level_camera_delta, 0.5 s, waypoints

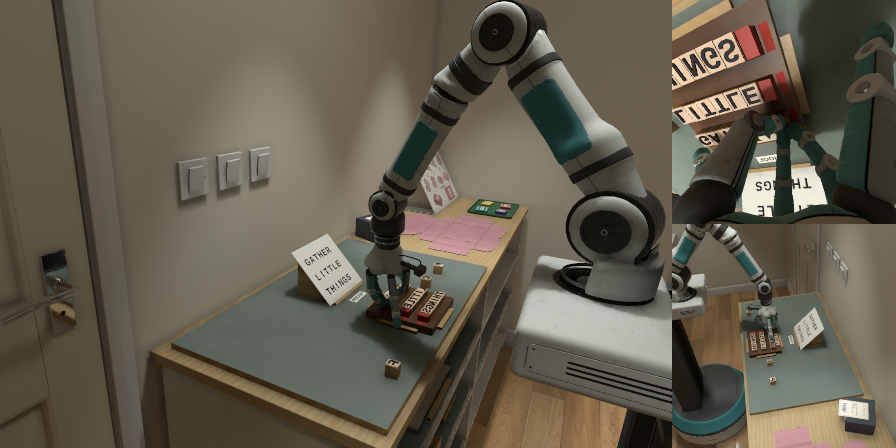R 137 501 1000, 5 99 9, -98 4 20, 4, tips 0 -9 146, 108 -35 134, 7 8 146, -7 8 146, -106 -34 135. Base. Camera 566, 1 30 96, 100 -3 0

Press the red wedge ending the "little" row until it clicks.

R541495477500500500501t500499501i505498495m499500500r501501500l494499495 B500500500
